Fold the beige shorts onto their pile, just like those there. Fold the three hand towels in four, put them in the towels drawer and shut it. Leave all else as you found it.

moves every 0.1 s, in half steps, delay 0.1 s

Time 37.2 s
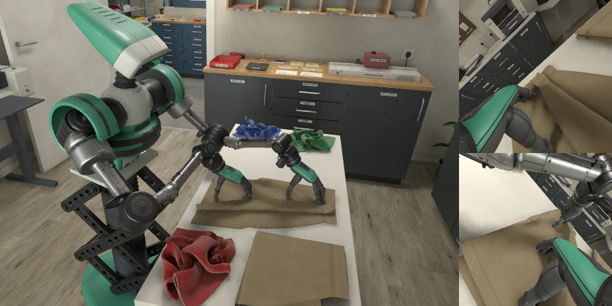C528 R507679511499600500599501517096t515488623i521606624m504606625r487607622l472605602e442641431 L575679508499600501406499533096t515512623i521394624m504394626r487393622l472396602e490651570

hold
Lm500501501
hold
hold
L500502500
Rm501500499
hold
hold
hold
Lm500501500
Rm500500501
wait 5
Lm501501499
hold
hold
hold
Lm500500501
Rm499500500 L499500498
R498500497499500498500 L498500497499500498500
R497500492 L497498492
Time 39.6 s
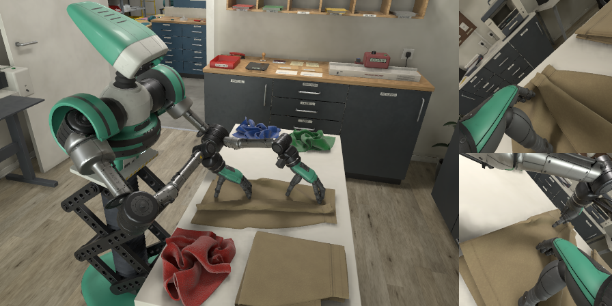C528 R507679510500600500599500517096t515488623i521606624m504606625r487607622l472605602e442641431 L575679507500600500406500533096t515512623i521394624m504393625r487393622l472396602e490651570

R497500488499500498500 L495498489499500498500
R495498484500500496500 L495498484498500497500
R494498483 L495500482500500496500
R494500480m501500500 L494498480
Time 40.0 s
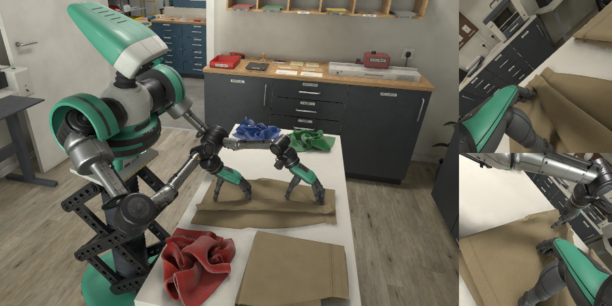C528 R506679507502600500599498517096t515488623i521606624m503606625r487607622l472605602e440641428 L574679504502600500406502533096t515512623i521394624m504394625r487393622l472396602e489652569

R495500477 L496498479
R493500478e490490480 L495500477
R495500477 L494500475
R494500475 L493498474
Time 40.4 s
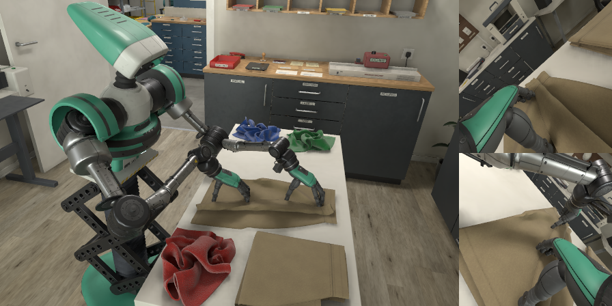C528 R505679503502600500599498517096t515488623i521606624m504606625r487607622l472605602e437639424 L573679499502600500406502533096t515512623i521394624m504394625r487393622l472396602e489651565

R492498472 L493498474
R492498469 L492498472e508490490
R492500469 L492500469e514486496
R492500469 L492500469e512486492
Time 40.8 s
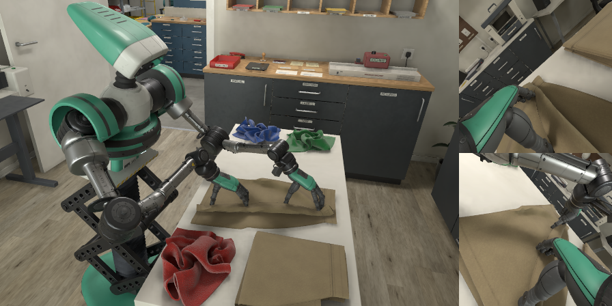C528 R503679496502600500599498517096t515488623i521606624m504606625r487607622l472605602e433638419 L571679493502600500406502533096t515512623i521394624m504394625r487393622l472396602e491649563

R491500468 L491500468e510486489
R491500468 L490498466e513484491
R491500470 L491500470e516482495
R495500477 L494502480e512486497
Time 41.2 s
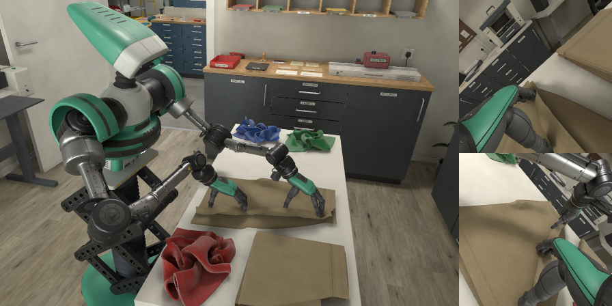C528 R502679489502600500599498517096t515488623i521606624m504607625r487607622l472605602e428636415 L569679486502600500406502533096t515512623i521394624m504394625r487393622l472396602e493646561

R499500487 L496498486e509488499
R498500494
hold
L500500500
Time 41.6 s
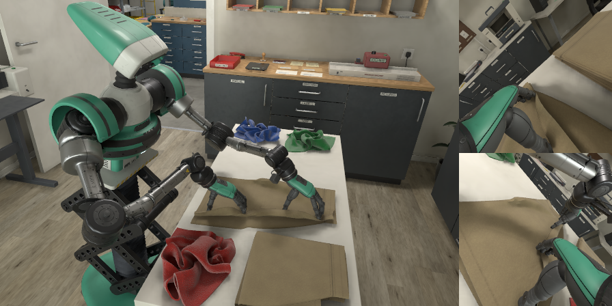C528 R501679488502600500599498517096t515488623i521606624m504607625r487607622l472605602e426635413 L569679485502600500406502533096t515512623i521394624m504394625r487393622l472396602e495644561

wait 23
R497500492 L498500489
R495500484 L494500480
R493500478 L492498472
R493500474 L491498468
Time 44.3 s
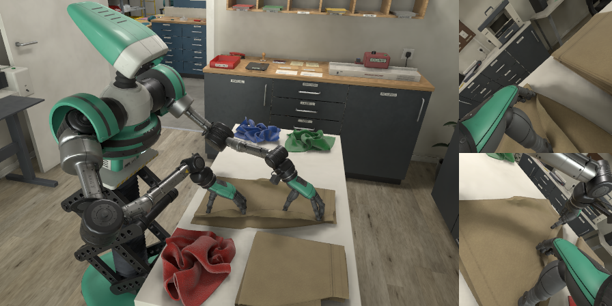C528 R501679486502600500599498517096t515488623i521606624m504607625r487607622l472605602e424634412 L568679482502600500406502533096t515512623i521394624m504394625r487393622l472396602e494644558

R493500474 L492498465
R492500472 L491498468
R493500474m499499500 L491500468
R494500473 L491500468
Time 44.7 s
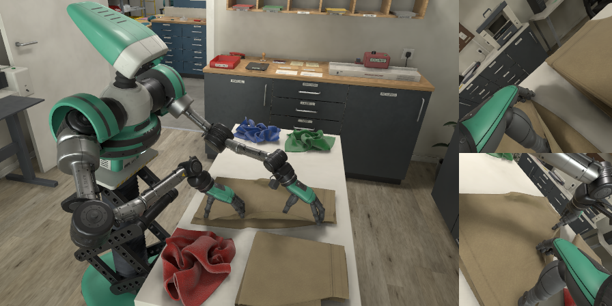C528 R499679480502600500599498517096t515488623i521606624m505607625r487607622l472605602e419632408 L566679475502600500406502533096t515512623i521394624m504394625r487393622l472396602e494642552

R493500471 L490498466
R493500474 L491498468
R492500477 L493500471
R495498482 L494500475
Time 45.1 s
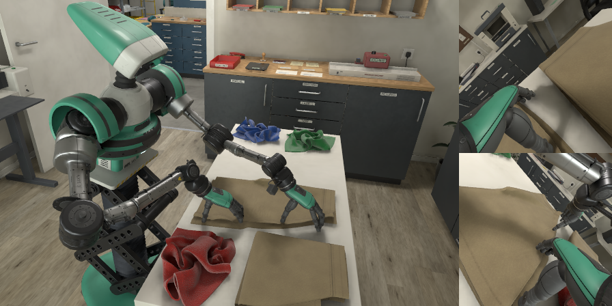C528 R498679474502600500599498517096t515488623i521606624m504606625r487607622l472605602e414630406 L565679468502600500406502533096t515512623i521394624m504394625r487393622l472396602e493640546

R498498489 L496498486
hold
hold
hold
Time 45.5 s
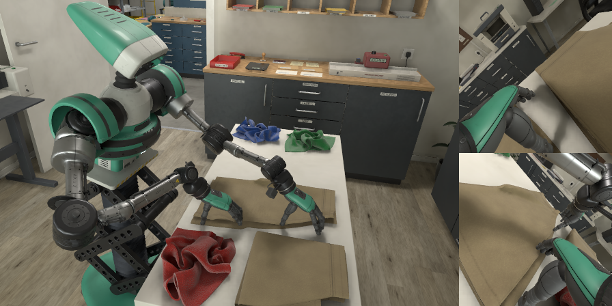C528 R497679472502600500599498517096t515488623i521606624m504606625r487607622l472605602e413629405 L564679465502600500406502533096t515512623i521394624m504394625r487393622l472396602e493639545

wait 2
R500496500t500510502i500490502m500495500r500495500l500497502 L500496500t500489502i500504501m500505500r500504500l500503502
R500492500t500515502i500485502m500490500r500490500l500493504 L500490500t500484502i500510501m500510500r500510500l500507504
R499482498t500514501i500486501m500488500r500489500l500491505 L498478501t500491501i500512501m500512500r500511500l500508504
R498474497t500504500i500496500m500489500r500489500l500491504 L498470504t500495500i500511500m500512500r500511500
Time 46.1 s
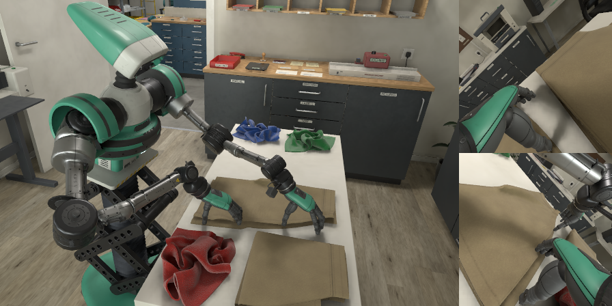C528 R497678472502600500599498517082t515499625i521593626m504599625r488599622l472600605e413629405 L564678465502600500406502533084t515500625i521403626m504401625r487401622l472401605e493639545

R500466496t500503500i500498500m500495500r500496500l500497502 L499460506t500497500i500504500m500505500r500504500l500505503
R501460497m501500500r500495500l500497501e507480493 L498452508t500499500i500499500m499500500r500505500l500506503
R502458496t500509500i500496500m501500500r500495500l500495502 L497450509t500493500i500502500m500501500r500503500l500504502
R502460496t500501500i500501500m500499500r500498500l500499501 L496452512t499498500i500502500m500502500r500501500
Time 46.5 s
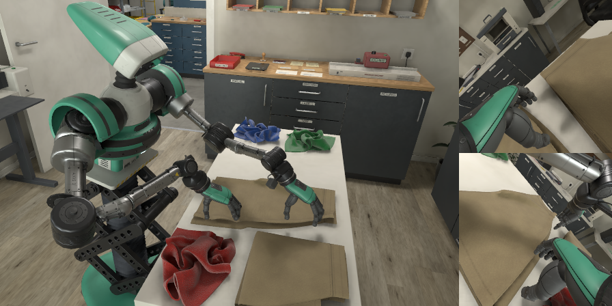C528 R497670471502600500599498517072t515504625i521590626m504592625r488591622l473591609e414625403 L564669466503600500406503533075t516497624i521408626m504408625r487409622l472408608e495638546

R503464498t500507500i500497500m500496500 L495458515t500496500r500501500
R503466498t500497500i500501500m500498500 L495466518t500502500
R504470500499500498500m500499500 L493472519500504500500
R506474498 L491476523500506500500t500502500e508502528
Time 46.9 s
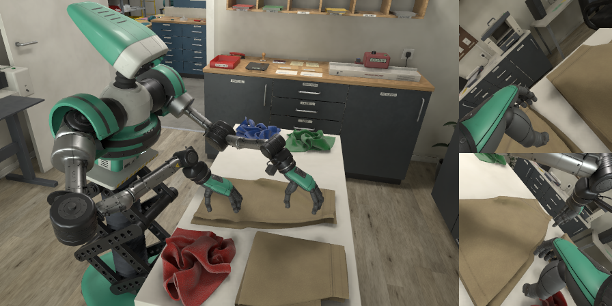C528 R498663470502600500599498517066t515508625i521588626m504589625r488590622l473590609e416623403 L562660470503600499406503533070t515495625i521410626m504410625r487410622l472409609e496638549

R509476499499502498500 L491478530502508499500e508504535
R512476500 L489478535501508497500e509504544
R512476500501502497500 L488480544499508498500e508508550
R514476500501502497500 L486482549500508500500
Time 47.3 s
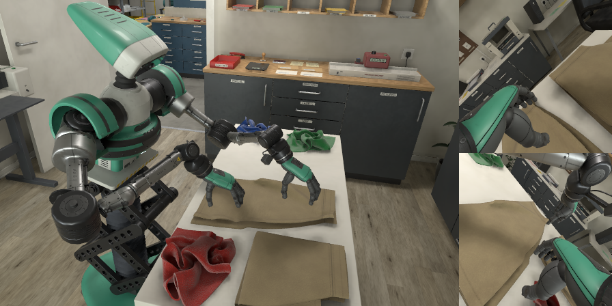C528 R500658470504600499599497516069t515505625i521589626m504589625r488590622l473590609e418621403 L560656476504600499408504538071t515496625i521410626m504410625r487410622l472409609e498639558

R517478501499502498500 L484484556500508500500
R519478500499502498500 L482482561499508498500
R521480499499502498500 L481484567501508497500
R523482499501502497500 L482486571502508499500
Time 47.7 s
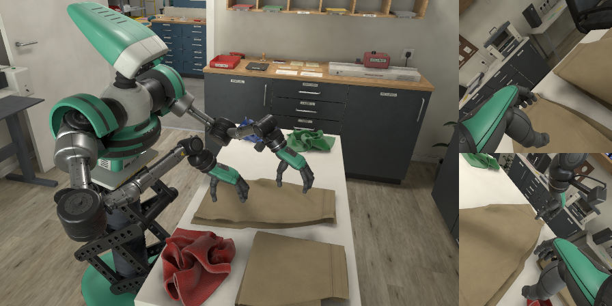C528 R504653470505600499599495514069t515505625i521589626m504589625r488590622l473590609e422621404 L557652489506600498410506544071t515496625i521410626m504410625r487410622l472409609e497642571

R524484501501504497500 L480488577500508500500
R525484503 L478488581500508500500
R527486502499502498500 L475490587502508499500
R529488500499502498500 L476492592502508499500
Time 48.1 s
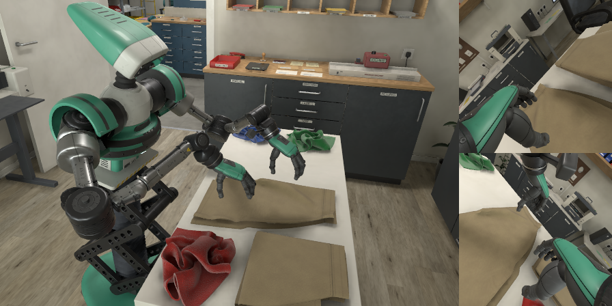C528 R510650470506600499599494512069t515505625i521589626m504589625r488590622l473590609e426620406 L552649505507600498413507549071t515496625i521410626m504410625r487410622l472409609e494645587

R529492500499502498500 L476494592500508500500
R529492500501502497500 L476496589500508500500
R524494501 L480498580500506500500e464486580
R520496501499502498500 L484498565500504500500
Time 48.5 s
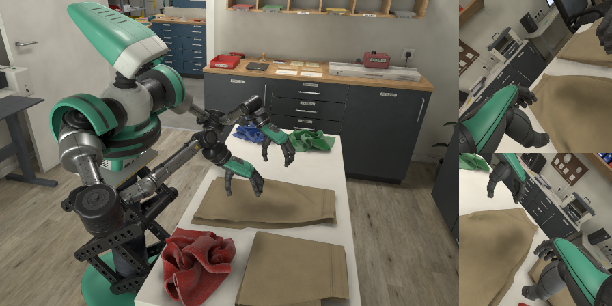C528 R516648470508600499599493511069t515505625i521589626m504589625r488590622l473590609e430620408 L547648525508600498416508554071t515496625i521410626m504410625r487410622l472409609e486643605

R513500501 L488498544500504500500
R507500500499500498500 L493500526
L498500511
R502500499
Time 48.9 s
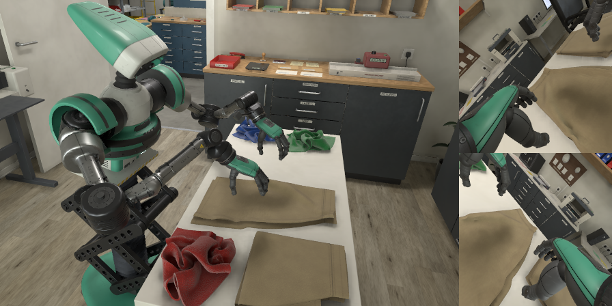C528 R519648470508600498599492510069t515505625i521589626m504589625r488590622l473590609e432620409 L545648533509600497418509556071t515496625i521410626m504410625r487410622l472409609e482642612

hold
hold
R501502502t500501500i500499500m500498500r500498500l500499500 L499504498t500498500i500502500m500503500r500502500l501502501
R502508503500502500500i501500500m500499500e503496501 L496508498501498502500t500497500i500501500m500501500
R506516506501504502500t501510500i500495500m500497500l500501500 L494516494t500489500i500505500m500503500
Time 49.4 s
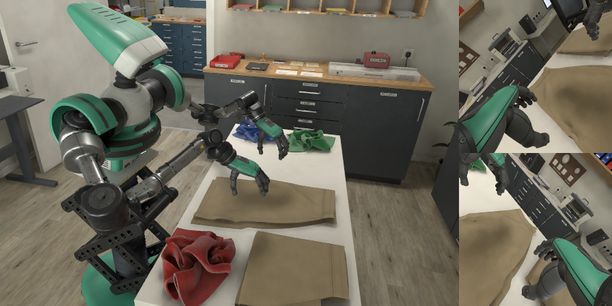C528 R519648471508600498599492510069t515505625i521589626m504588625r488589622l473587610e432620409 L545648533508600498418508556069t515495625i521411626m504412625r487412622l472410609e482642612

R513524509501504502500t500499500i500501500m500499500l499503499 L492524491501496502500t500499500i501500500m500501500
R518534512501504502500t500508500i500496500m500496500 L491534489501494502500t500493500i500504500m500504500
R519540514501506502500t500497500i500500499m499500500 L491538487499494503500t500504500i500499500m500501500
R520544516501508502500i500499500m500501500l499504499 L489544483499494503500m500499500
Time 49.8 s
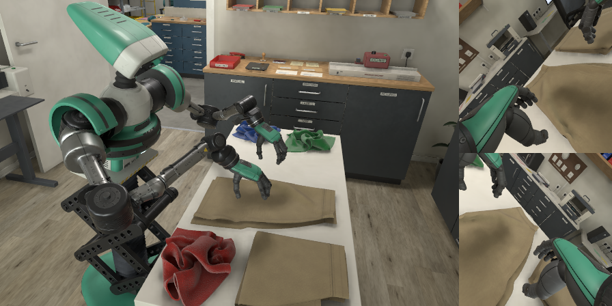C528 R522654473507600498600493507060t515511625i521586626m504585625r488588622l473586610e435623412 L543654531507600499416507553059t515488625i521414626m504414625r487412622l473411609e480645611

R522546516502508503500i500501500l499504499 L486548483500492504500i500499500
R519548514502508503500 L489546486500490504500m500499500
R516546511500508504500l500501500 L492544488500490504500
R512542507499508503500l500499500 L495542492499492503500
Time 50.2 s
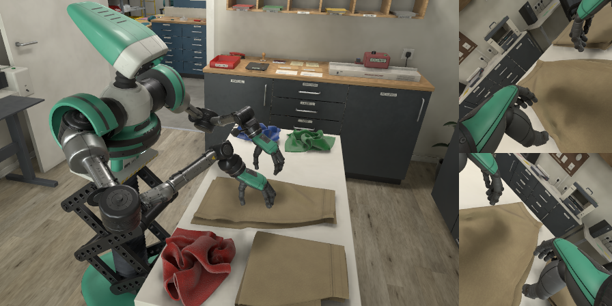C528 R526665476504600499600496501065t515507625i521587626m504587625r488588622l472590609e439627417 L541664528504600499412504548065t515493625i521413626m504413625r487412622l473411609e478649608

R506538506501508502500 L497538495501494502500
R502534503 L496534498501496502500
R500532500 L497532499
R500530500e497504499 L500530500
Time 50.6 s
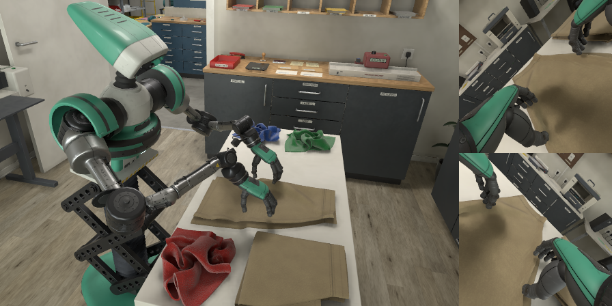C528 R527673477502600499600498496065t515507625i521587626m504587625r488588622l472589609e439631419 L540673527502600500410502544065t515493625i521413626m504413625r487412622l473411609e475651608

R499528498 L500528500
R500524500 L500524500
R500518500 L500520500
R500514500 L500514500
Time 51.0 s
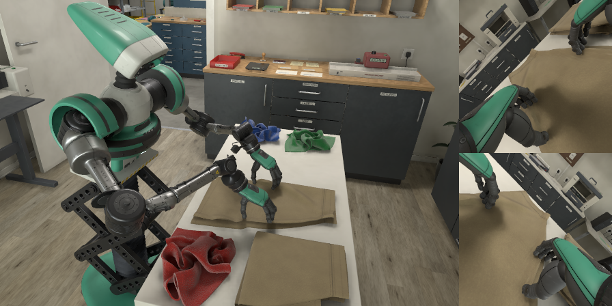C528 R527679477502600499600498496065t515507625i521587626m504587625r488588622l472589609e438632419 L540678527502600500410502544065t515493625i521413626m504413625r487412622l473411609e473652608

R500510500t500501500i500499500m500499500r500495500l500496500 L500510500
R498510501t500506500i500496500m500498500r500494500l500495500 L500510500
Rt500508500i500495500m500497500 L500512500
Rr500497500l500498500
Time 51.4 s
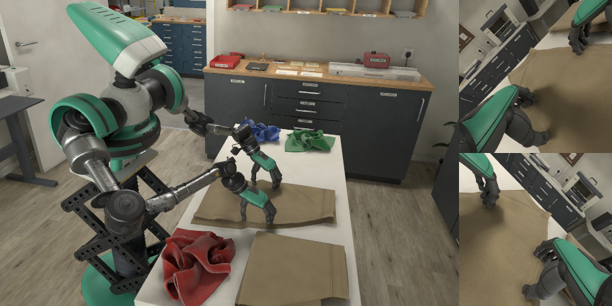C528 R527679477503600499600497496062t514508625i521584625m504586625r488583622l472584609e438632420 L540679527502600500410502544065t515493624i521413626m504413625r487412622l473411609e473652608

R502510499t501505500m500498500r500497500l500498500
Rm500498500r500497500l500497500
Rt501503500
Rt501503500r500498500
Rt501506500i500498500m500498500l500499500 Lt500497500i500502500m500503500r500503500l500503500
Rt502517498i500492499m500495499 Lt500495500i500504500m500505500r500505500l500504500
